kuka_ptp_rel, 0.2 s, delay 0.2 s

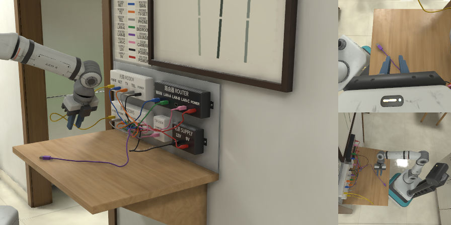R joints -34 4 109 33 75 -112, 330 322 130, -36 39 -85, 71 70 2, 23. Torso joints 264. Base. Camera 754 -1305 564, -6 97 -23, 100 6 0

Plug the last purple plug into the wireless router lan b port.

PTP_REL {A1 -3.70, A2 0.85, A3 1.46, A4 -2.25, A5 1.08, A6 -6.80}
